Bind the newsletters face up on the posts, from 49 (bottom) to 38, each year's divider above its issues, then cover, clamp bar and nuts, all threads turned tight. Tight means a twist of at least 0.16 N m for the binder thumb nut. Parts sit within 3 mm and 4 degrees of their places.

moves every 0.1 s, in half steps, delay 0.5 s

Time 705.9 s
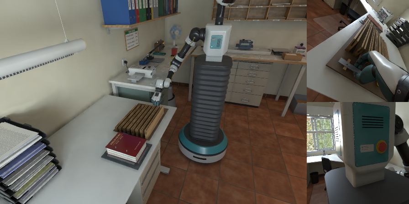C530 R499705580498600497465497407014t515534623i524563624m506563625r490541557l479540552e548632668

hold
Rl501499501
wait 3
Rt500504499i500498499m500498499l500500501
Rt500501500i500499500m500499500l500501500
Rt500499500i500501500m500501500l500501500
Rl501500500
R502500499500502500500
Rl500499500
R501500497
R501502497
R502504496
R502504499
R502502499i500499500
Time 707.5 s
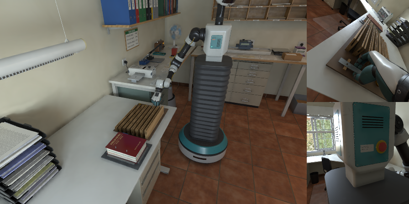C530 R499706580498600497464497407017t516532623i524564624m507564625r491542557l479539553e548632668

Rt501502500i500498500
hold
Ri500498500
Ri500498500
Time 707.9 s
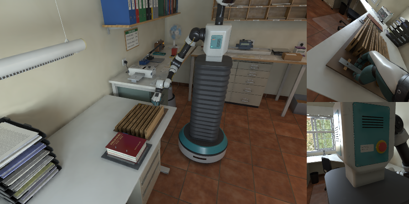C530 R499706580498600497464497407017t515532623i524564624m507564625r491542557l479538553e549632668

hold
R502500499t501502499i499497499
R502498499
R502494499t501503499
R502492499
R502492499500500500500
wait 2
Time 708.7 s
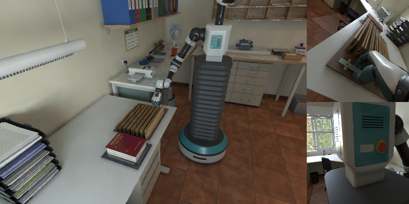C530 R499706580498600497464497407016t515532623i524562625m507564625r491542556l479538553e549632667

hold
Rt500497501i500502501m500496500r500498510l500501506
Ri500503501
Rm500495500
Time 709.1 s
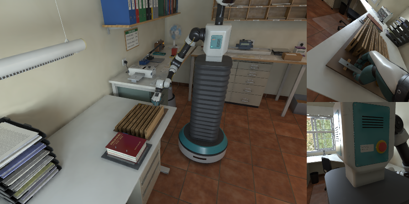C530 R499706580499600497464497407016t516532623i523562624m507564625r491542556l479538553e548632668

Rt500503500i500499500m500500499r499501502
Rt500508498i500496499m499499498r499501498l500500499
Rt501512497i500494499m499497498r500500497l501500497
Rt500509497r500500497
Rt500508498i499495499m500494498r500500497l501501497
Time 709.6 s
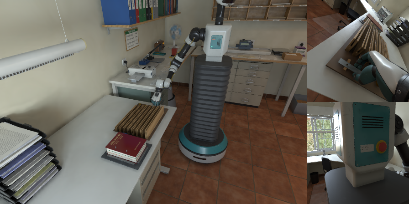C530 R499706580499600497464497407018t516530624i523564625m507562625r491540564l479539558e548632668

Rt500508498r500500497
Rr500500497l500500498
Rt500509497r500500497l500500498
hold
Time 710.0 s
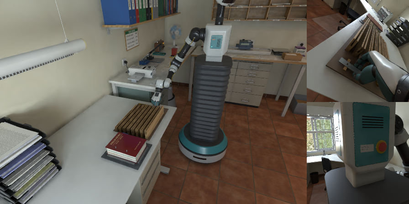C530 R499706580499600497464497407015t516532624i524563625m506562624r490540564l478539558e548632668

Rr500501497l500501498
hold
hold
Rl501499501
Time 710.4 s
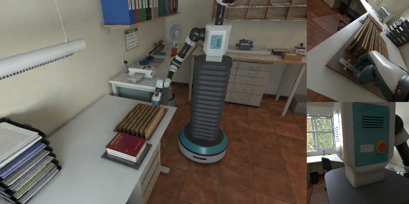C530 R499706580499600497464497407014t515532624i523562625m506561624r490540561l479540555e548632668

hold
hold
Rl501499501
hold
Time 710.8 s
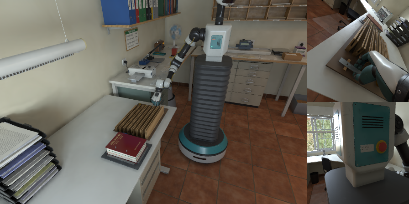C530 R499706580499600497464497407014t515532624i523562625m506561624r490541557l478541552e548632668

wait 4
R502494499
R502490499
R502482499
R502472499
R500456500
R499442498
R497426499
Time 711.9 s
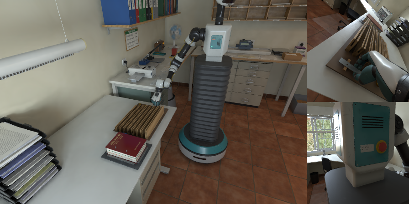C530 R499705580499600497464497407014t515532624i523562625m506561624r490541557l479539553e548632668

R500420500
R502422499
R503434498
R505450497
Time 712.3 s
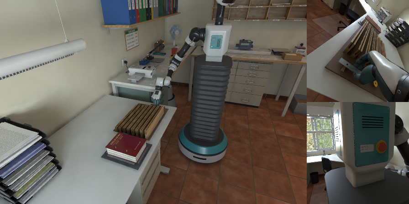C530 R499699580499600497464497407014t515532624i523562625m506561624r490541557l479539553e546630670

R506466499
R504482500
R502492499
hold
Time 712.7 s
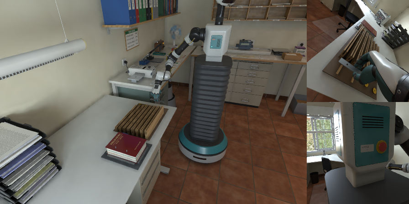C530 R499685580498600497464497407014t515532624i523562625m506561624r490541557l479539553e538622676

hold
hold
R494494494502498499500
R486492488506498499500
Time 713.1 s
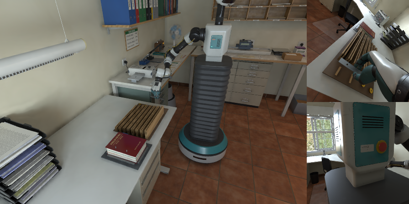C530 R499679580498600497464497407014t515532624i523562625m506561624r490541557l479539553e533616679

R472484477511496498500
R466480469513492499500
R463474464514488496500
R469472463513488495500
R478476467509490495500
R489482477505492497500
